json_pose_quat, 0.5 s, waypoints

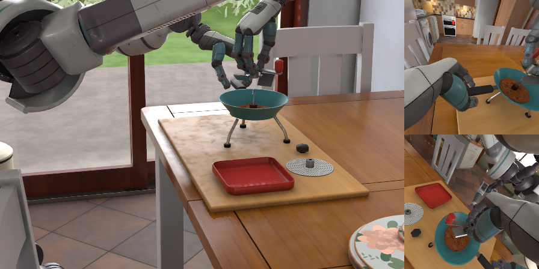R 667 -262 991, 0 0 -100, -100 6 0, 9, tips 21 44 152, 34 74 155, 9 73 154. L 743 -99 901, -25 -56 -79, -91 41 0, 30, tips 21 -33 153, 30 -83 155, 6 -83 154. Camera -465 -1500 1406, 58 74 -34, 79 -61 1
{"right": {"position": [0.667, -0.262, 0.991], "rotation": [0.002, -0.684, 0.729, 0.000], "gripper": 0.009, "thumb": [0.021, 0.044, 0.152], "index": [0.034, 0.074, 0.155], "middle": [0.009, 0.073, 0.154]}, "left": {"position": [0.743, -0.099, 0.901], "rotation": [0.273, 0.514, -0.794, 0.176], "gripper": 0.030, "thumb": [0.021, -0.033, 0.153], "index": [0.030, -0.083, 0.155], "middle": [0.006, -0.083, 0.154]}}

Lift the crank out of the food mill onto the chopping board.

{"right": {"position": [0.637, -0.212, 0.992], "rotation": [0.002, -0.663, 0.749, 0.000], "gripper": 0.000, "thumb": [0.024, 0.063, 0.145], "index": [0.031, 0.062, 0.151], "middle": [0.008, 0.065, 0.151]}, "left": {"position": [0.742, -0.099, 0.902]}}
